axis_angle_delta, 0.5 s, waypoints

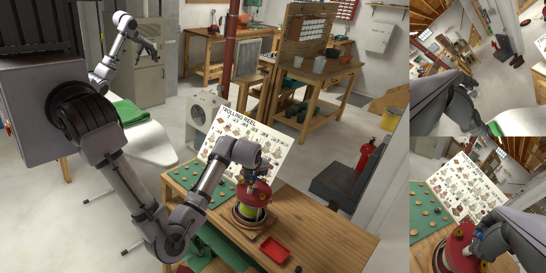R 515 -364 192, 10 -3 -99, 94 32 8, 7, tips 17 35 123, 22 62 125, 5 50 124, -12 43 57, -28 40 51. L 592 425 416, 0 0 -100, -100 0 0, 96, tips 15 12 123, 26 -105 124, 5 -106 125, -16 -106 122, -40 -102 103. Base. Camera -148 -771 805, 61 60 -51, 73 -68 7

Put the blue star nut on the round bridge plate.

right position: 0.1 -0.1 2.0; rotation: 0.70 -0.69 0.18 0.4; gripper: 0.0; thumb: 0.0 0.3 -0.1; index: 0.0 -0.1 0.0; middle: 0.0 -0.3 0.0; ring: 0.0 0.0 0.0; little: 0.0 -0.1 0.1
left position: 0.0 0.0 0.1; thumb: 0.0 0.0 0.0
base: 0.0 0.0 0.0
